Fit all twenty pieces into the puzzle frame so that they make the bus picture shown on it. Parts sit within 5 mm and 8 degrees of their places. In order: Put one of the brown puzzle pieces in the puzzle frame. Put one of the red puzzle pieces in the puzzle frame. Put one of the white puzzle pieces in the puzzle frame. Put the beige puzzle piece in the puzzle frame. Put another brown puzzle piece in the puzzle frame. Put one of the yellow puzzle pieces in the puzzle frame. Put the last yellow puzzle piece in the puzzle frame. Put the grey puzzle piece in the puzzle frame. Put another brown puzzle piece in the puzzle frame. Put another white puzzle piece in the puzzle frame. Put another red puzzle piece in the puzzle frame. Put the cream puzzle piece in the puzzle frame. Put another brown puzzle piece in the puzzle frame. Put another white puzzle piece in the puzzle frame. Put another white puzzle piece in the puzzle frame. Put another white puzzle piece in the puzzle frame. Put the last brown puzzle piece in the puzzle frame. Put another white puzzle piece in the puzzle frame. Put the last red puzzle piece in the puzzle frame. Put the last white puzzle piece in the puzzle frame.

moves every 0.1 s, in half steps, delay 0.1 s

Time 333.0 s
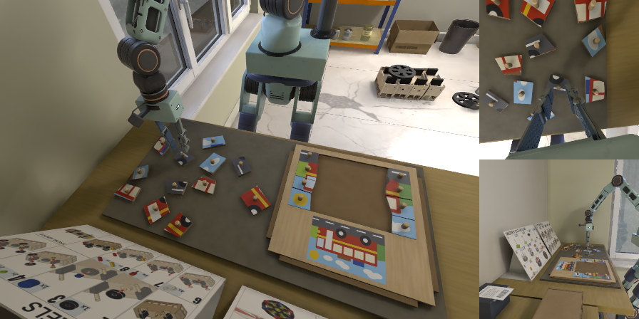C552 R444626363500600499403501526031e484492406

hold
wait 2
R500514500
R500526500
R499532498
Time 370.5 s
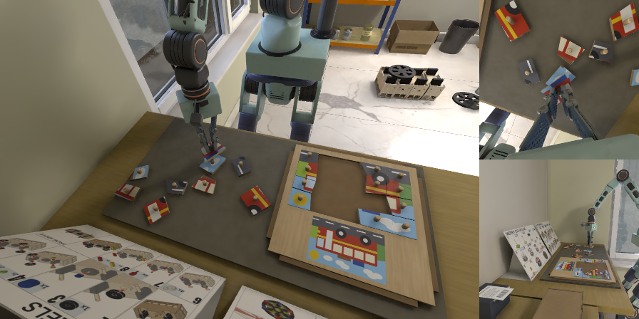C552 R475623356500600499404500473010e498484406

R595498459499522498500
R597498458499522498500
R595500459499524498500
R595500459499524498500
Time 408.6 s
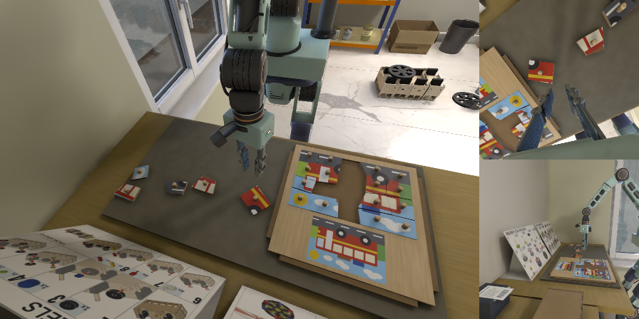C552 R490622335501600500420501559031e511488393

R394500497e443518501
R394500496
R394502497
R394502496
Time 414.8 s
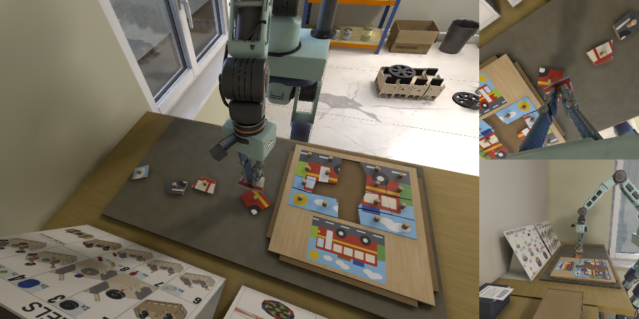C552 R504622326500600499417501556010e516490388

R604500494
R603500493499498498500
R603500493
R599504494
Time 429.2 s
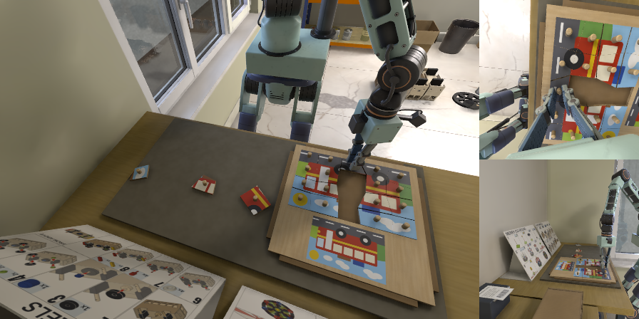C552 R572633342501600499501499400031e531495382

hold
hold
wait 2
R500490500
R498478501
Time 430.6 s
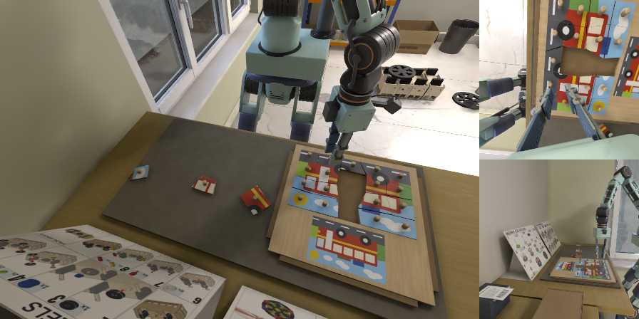C552 R549622343501600499501499400031e517487393

R400500504
R397500503
R397502503
R400500504499502503500
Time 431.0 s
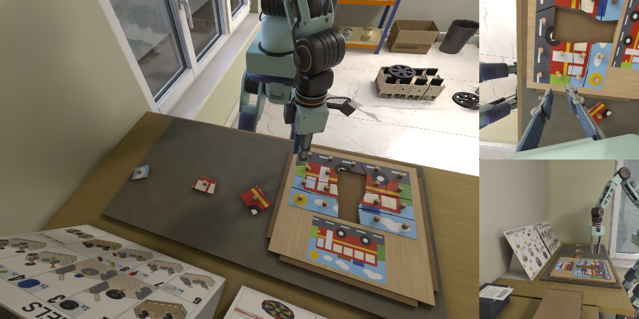C552 R526622344501600500501500400031e506486398

R400500504
R400500504
R399502502500500500500
R398502505
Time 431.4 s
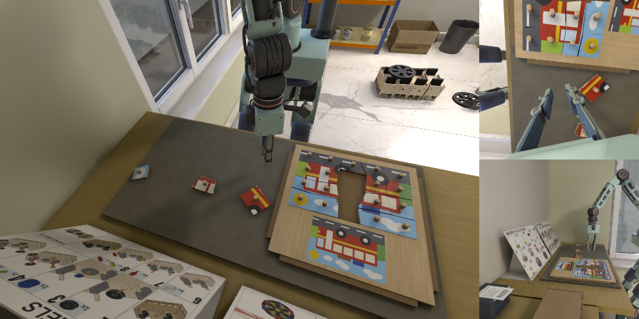C552 R504622345501600499501499400031e496487403

R398500505
R400500504
R397500503
R397500503
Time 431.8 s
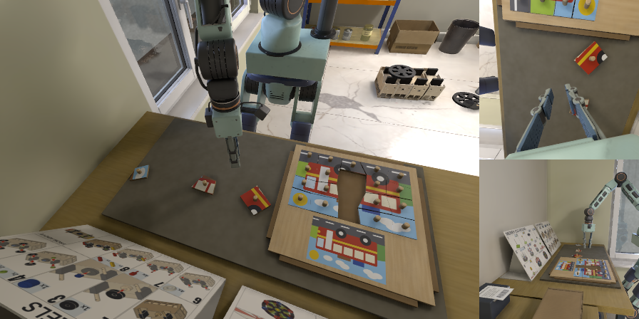C552 R482622346501600499501499400031e486490407

R398500505
R400500504
R400502504
R399502502
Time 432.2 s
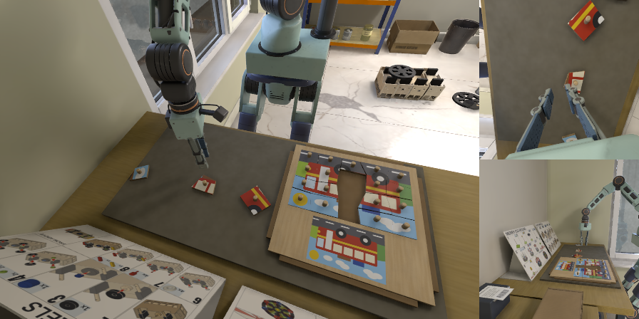C552 R459623347501600499501499400031e477495411

R397500503
R400500504
R400500504e457538512
R400500504
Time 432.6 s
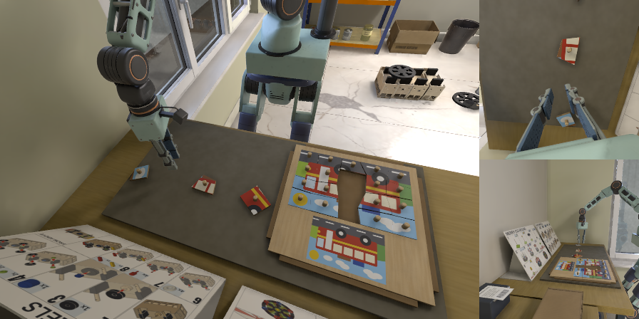C552 R437623347501600499501499400031e467503413

R402502505
R409502504
R423506501
R438510501
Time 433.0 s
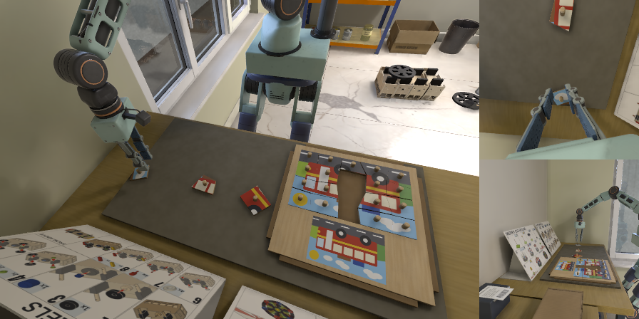C552 R417623348501600499501499400031e459513413

R458512500
R472512502
R487510500
R496506500
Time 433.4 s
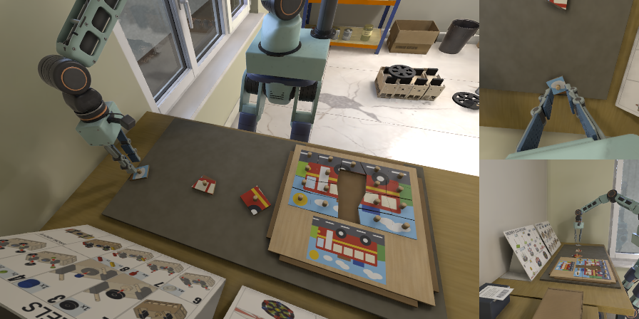C552 R410626349501600499501499400031e457518412

hold
hold
hold
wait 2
R501514502
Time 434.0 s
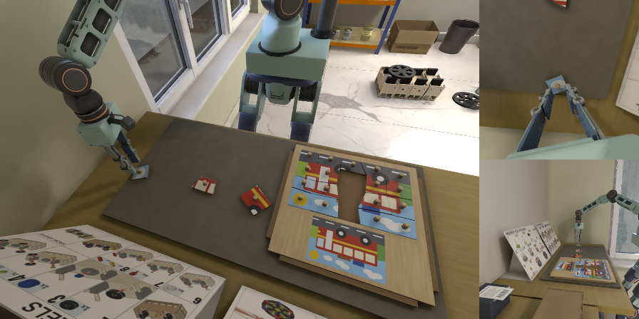C552 R410626349501600499501499400031e457518412

R501526502
R501532502
R500528500
R500522500
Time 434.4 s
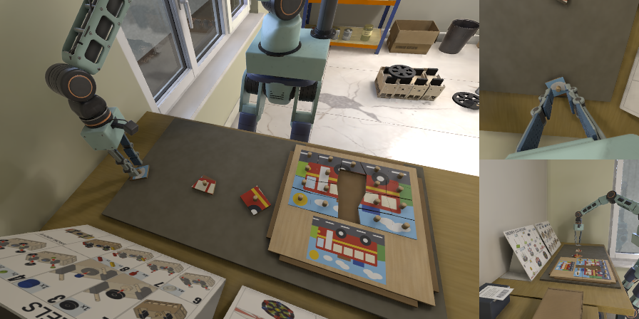C552 R410631349501600499500499400031e456521412

R500514500
hold
hold
R500500500500500500469
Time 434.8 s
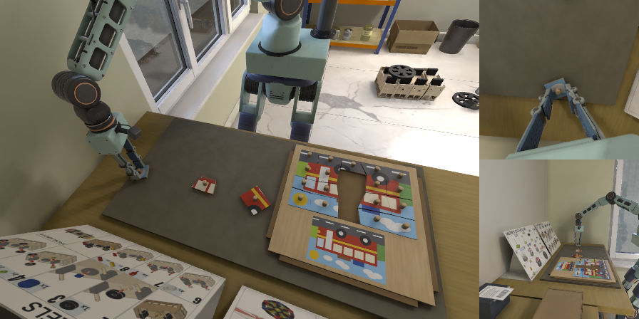C552 R410634349501600499501499400031e455522411

hold
hold
hold
hold
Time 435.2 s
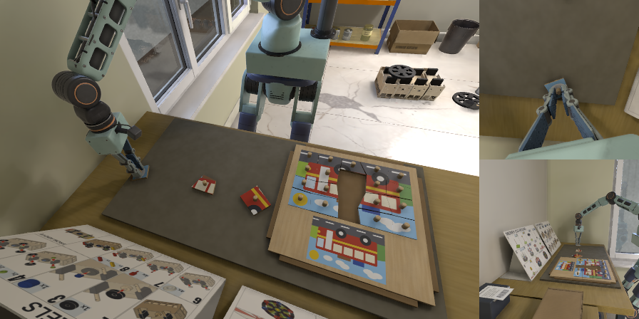C552 R410634349501600499501499400011e455522411

hold
hold
hold
R500488500
R502474499
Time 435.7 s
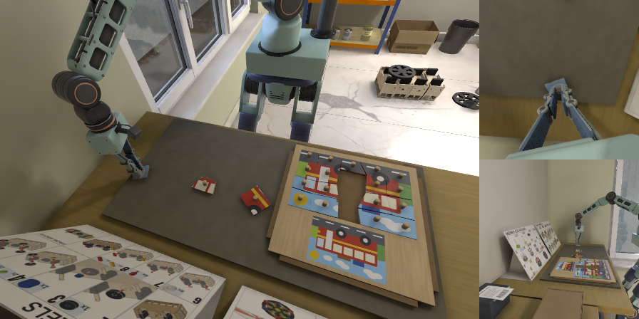C552 R410633349501600499501499400011e455521412

R510466497500506500500
R522464494500514500500
R537466489500524500500
R555472485502532499500
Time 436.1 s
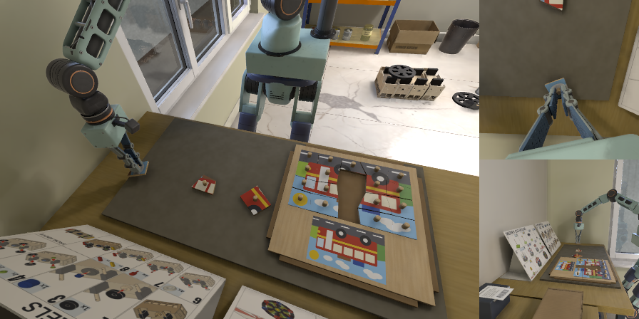C552 R415625348500600499490499400011e459514412

R571482481502534499500
R584488477502534499500
R593492473501536497500
R600496472499536498500
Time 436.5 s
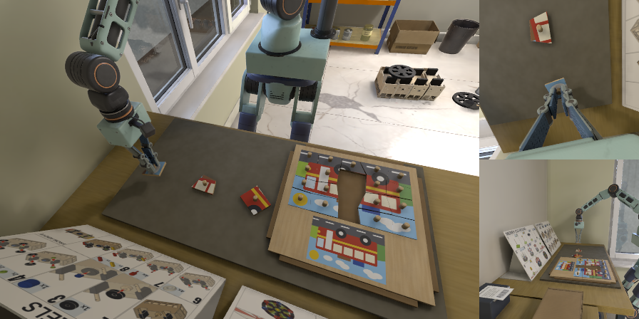C552 R433622343500600499464500407011e468505408

R600500472500536500500
R598500473502536499500
R598500473501534497500
R600498472501534497500
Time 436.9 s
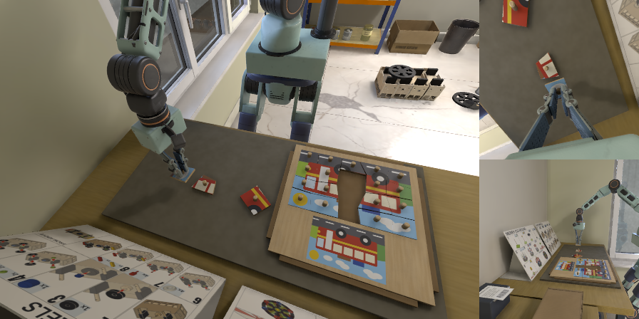C552 R457622336500600499438500422011e479499402

R600498472501536497500
R600500472500536500500
R600500472500536500500e549486477
R602498471499536498500
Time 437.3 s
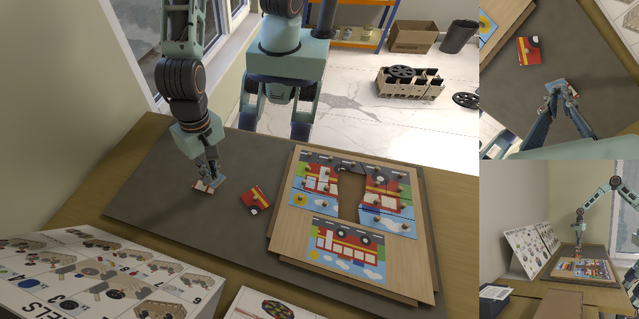C552 R477622330500600499421499439011e491495395

R600498472501534497500
R598500473502534499500
R600500472500536500500
R600500472500536500500
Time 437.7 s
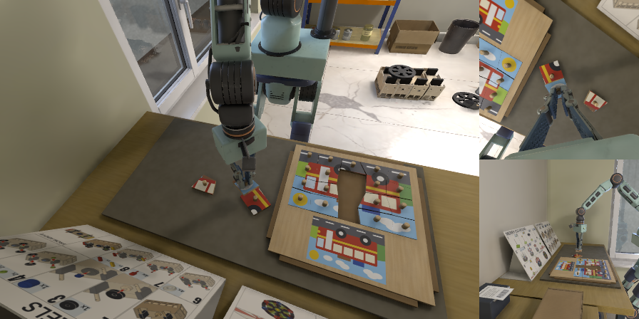C552 R502622323500600499406500466011e503493389

R600498472499536498500
R598500473499536498500
R602500471499536498500
R602500471500534500500
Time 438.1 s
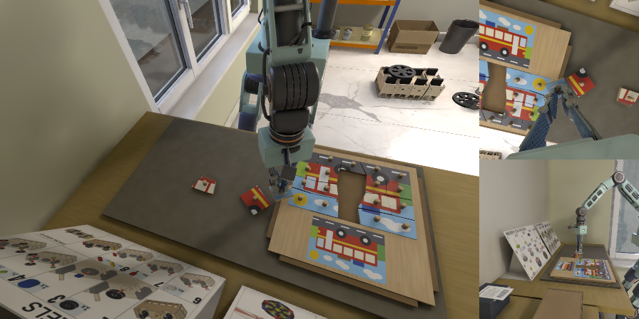C552 R524622317500600499400500493011e516494384

R598498473500534500500
R598498473499536498500
R596504474499536498500
R588510475499534498500
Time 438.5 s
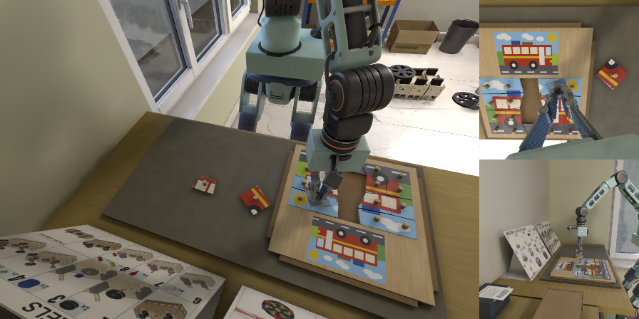C552 R543622312500600499401500516011e530497379

R575516480499536498500
R561520484499534498500
R542522486500526500500
R527522491500518500500
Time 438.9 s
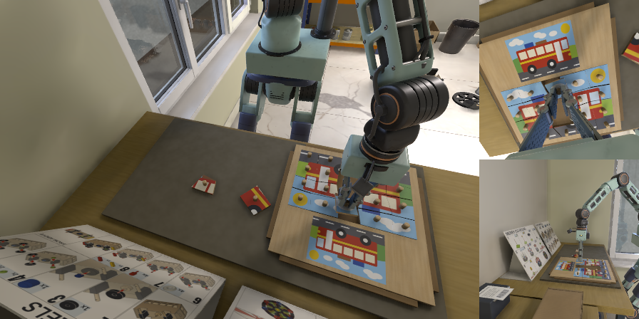C552 R556626308500600499408501540011e539503375

R512520497
R504512498
R500506500
hold
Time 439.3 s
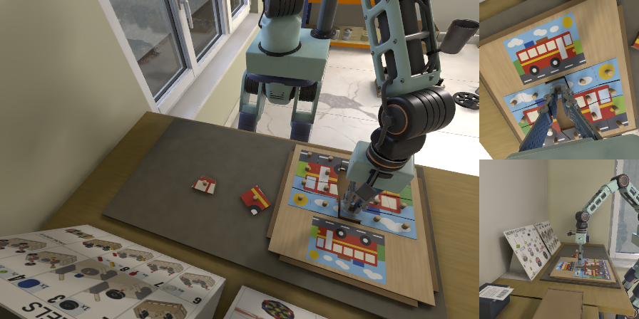C552 R558629307500600499410501543011e541504374

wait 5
R500502500
R500506500500502500500
R498510501
R498512501
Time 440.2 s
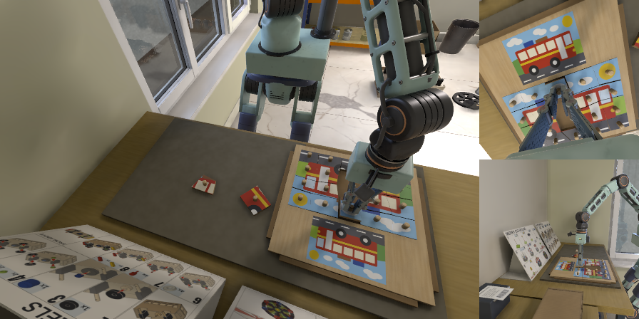C552 R558630307500600499410501544011e541505374

R500512500
R499508498
R499504494500500500520
R497502495
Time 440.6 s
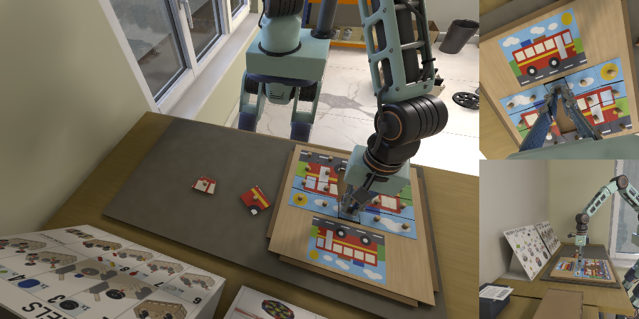C552 R558632307500600499410501544011e541506373

R499502498
hold
hold
hold
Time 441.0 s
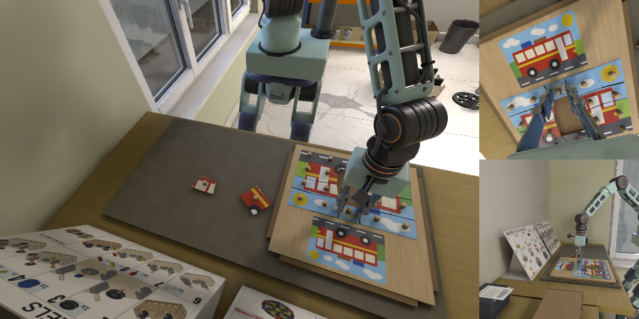C552 R558633306500600499410501544031e541507373

R500488500
R498476501500498500500
R490468503500494500500
R478466506500488500500
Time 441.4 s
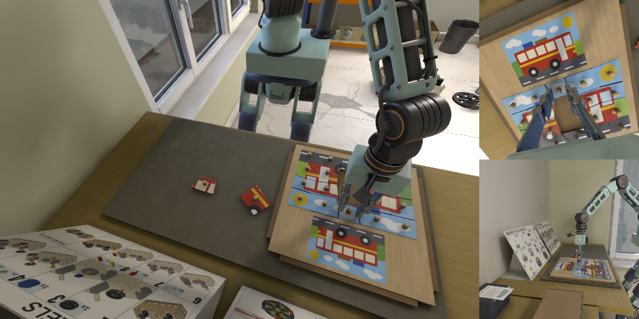C552 R557629307500600499410501543031e540504374

R464470508500478500500
R448476512500468500500
R430482516500466500500
R417488517500466500500
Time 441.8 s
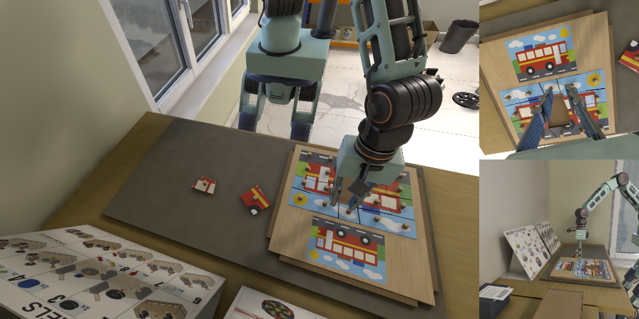C552 R548623309501600499403501525031e532499378

R409494519501466502500
R404500522501466502500
R403500520500466500500
R401500521500466500500
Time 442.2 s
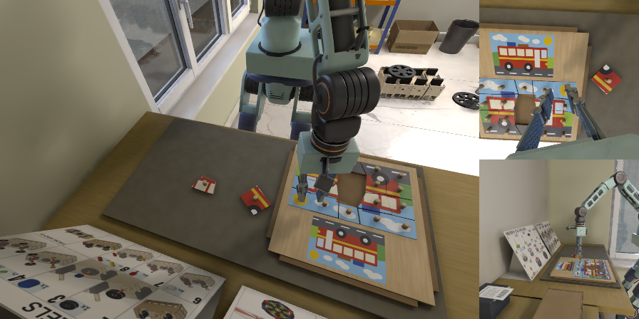C552 R527622313500600499400500499031e519496382

R406502521501466502500
R414502519501466502500
R428506517500466500500
R442510513500466500500
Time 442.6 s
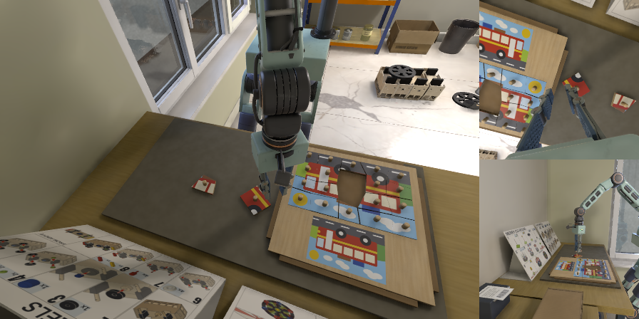C552 R508622318501600499404500473031e507495385

R458512509501474502500
R474512506501484502500
R487510502500492500500
R496506500
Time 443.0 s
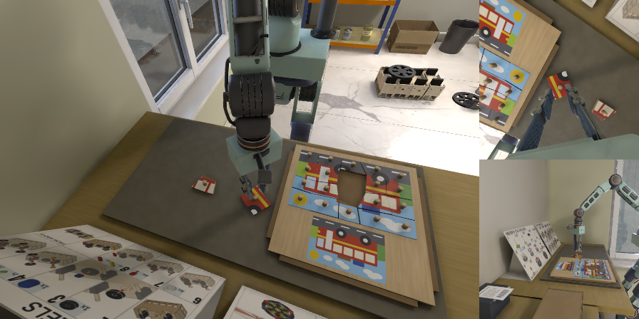C552 R500625320501600499410500457031e503497386

hold
hold
hold
hold
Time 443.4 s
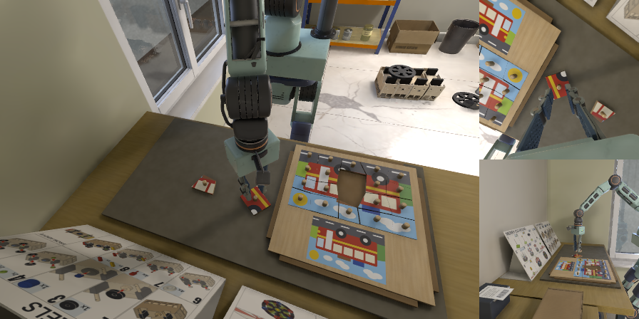C552 R499625320501600499410500456031e503497386

hold
R500514500
R500526500e491514491
R500532500e490516489
R500532500
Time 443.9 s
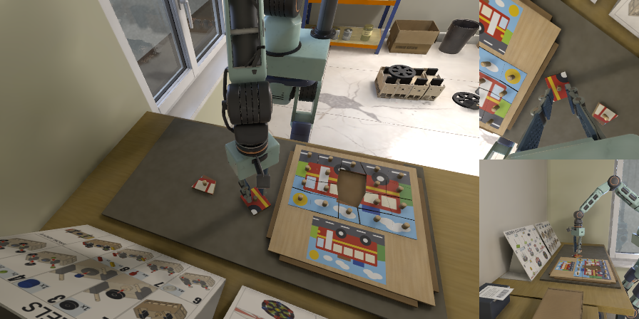C552 R499630320501600499410500456031e501500384

R501524502
R500514500
hold
hold
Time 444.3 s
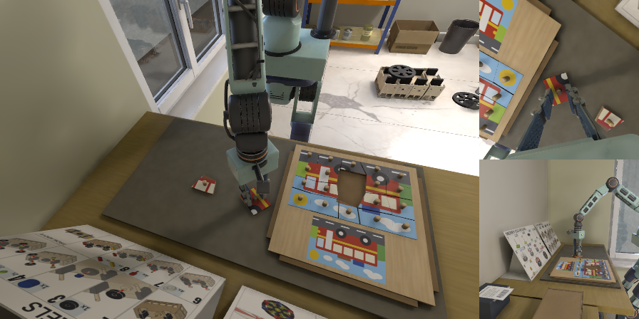C552 R499634320501600499410500456031e501502382

R500500500500500500469
hold
hold
hold
hold
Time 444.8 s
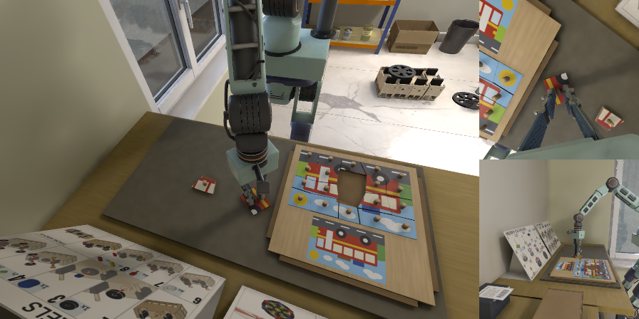C552 R499634320501600499410500456011e501502382

hold
hold
hold
R500486500
R500474500
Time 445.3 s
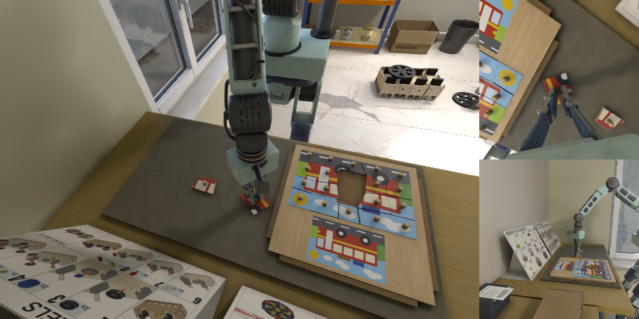C552 R499633320501600499410500456010e501501383

R503466501500506500500
R509464500500514500500
R514466502500524500500
R520472504500532500500
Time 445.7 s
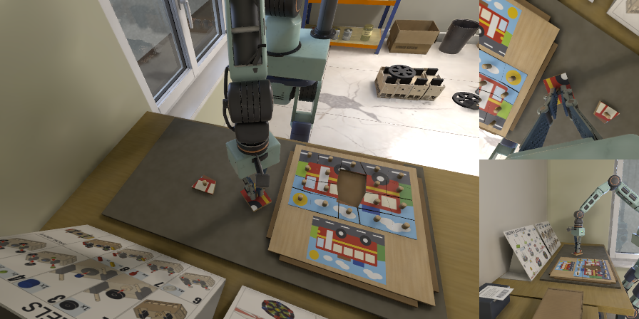C552 R501626320501600499407500463010e504496386

R527480505500536500500
R534486506502536499500
R536492505502536499500
R538498504502536499500
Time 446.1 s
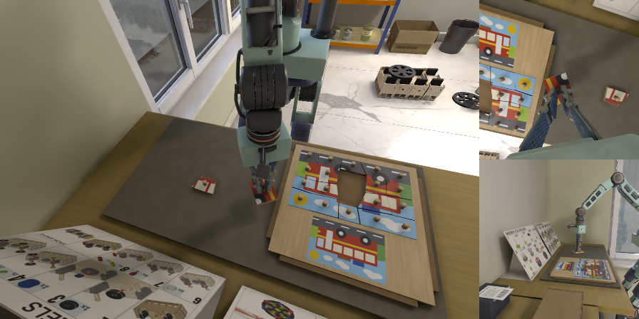C552 R507622321501600499401500490010e510493387

R538500504500536500500
R538500506500536500500
R538500506500536500500
R538500506500536500500
